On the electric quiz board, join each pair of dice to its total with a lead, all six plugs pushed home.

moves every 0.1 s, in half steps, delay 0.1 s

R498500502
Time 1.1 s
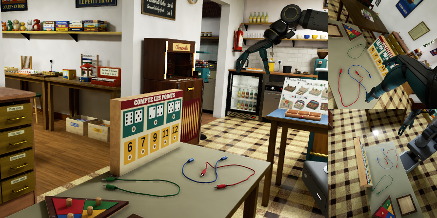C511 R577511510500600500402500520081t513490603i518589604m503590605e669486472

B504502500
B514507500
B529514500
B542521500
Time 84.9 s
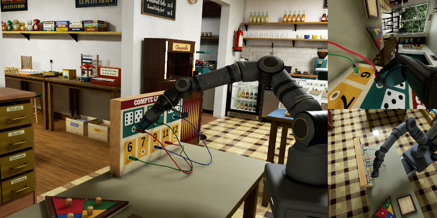C511 R480568511447578532448500415002t514528604i513547606m505538553e592510514

R489500508
hold
hold
hold
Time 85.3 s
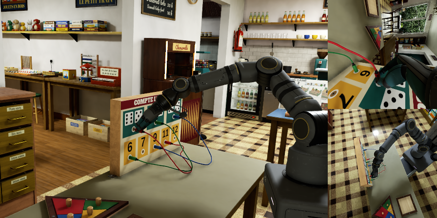C511 R479568511447578532448500415002t514528604i513547605m505538553e591511514

hold
hold
R497498505500498500500
R493498507500494500500
R488498512500492500500
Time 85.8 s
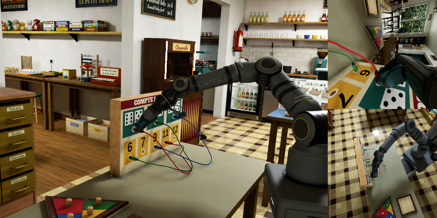C511 R479568512446578532448500414002t514527604i513547605m505538553e591512514

R484498514500490500500
R484500514500492500500
R484500514500494500500
Rt497513495
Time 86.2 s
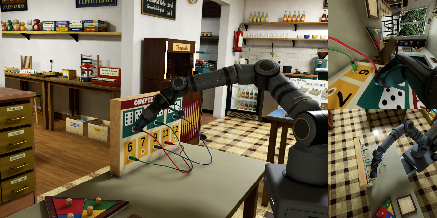C511 R478568513445578529453500412002t516528604i514547605m505538553e590514515

hold
R491502509
hold
hold
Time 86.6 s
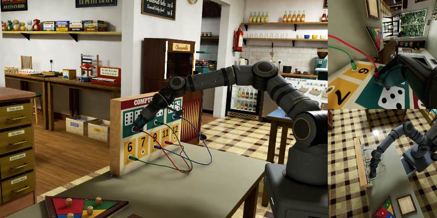C511 R477568513445578529453500412002t516528604i513547606m505538553e589515516

R499502504t497509497i502489496
R500502502t499503499i501496499
Rt500499500i500501500
Rt500499500
Rt500498500i499501500
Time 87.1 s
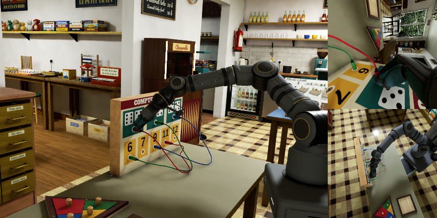C511 R477568513445578529453500412004t516527604i513550606m505538553e589515516

Rt500497500i500502500
Rt499494500i499507499m500500501
Ri500508499m500500502
Rt498498500m500499506
R502498498t498499500i500503500m500499504
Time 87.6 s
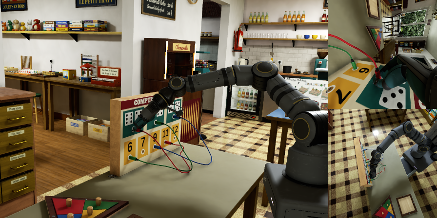C511 R477568514445578529453500412013t515522604i513556605m505538554e589515516

R507490495t499499500i500502500m500499506
R517476490t499499500m500500505
R537452475
R561428459
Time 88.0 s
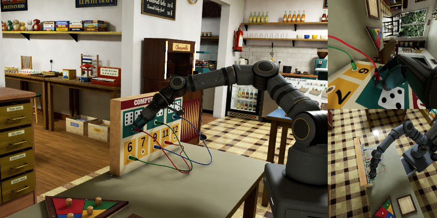C511 R478566513445578529453500412014t513521604i513559605m505536561e591513515

R583412446
R594408438m500500501
R594416438
R583430444
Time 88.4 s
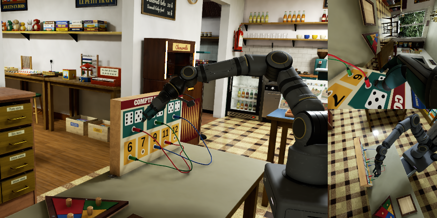C511 R489554505444578529453500412014t513521604i513559605m505536562e605501510

R563450459
R540470472500498498500
R520484487
hold
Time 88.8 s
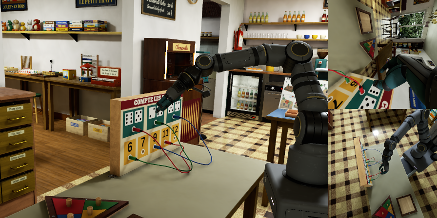C511 R499546499445578529453500412014t513521604i513559605m505536562e613497505

hold
hold
hold
R500500500
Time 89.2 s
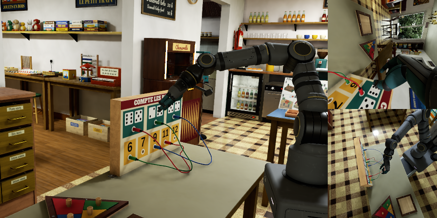C511 R500545498445578529454500411014t513521604i513559605m505536562e613497505

hold
hold
hold
hold
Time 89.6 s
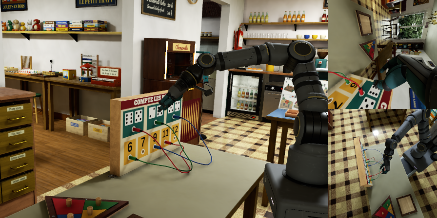C511 R500545498445578529454500411014t513521604i513559605m505536562e613497505

hold
hold
hold
hold
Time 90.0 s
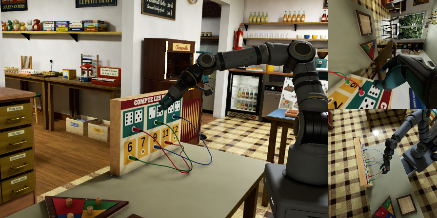C511 R500545498445578529454500411014t513521604i513559605m505536562e613497505

done
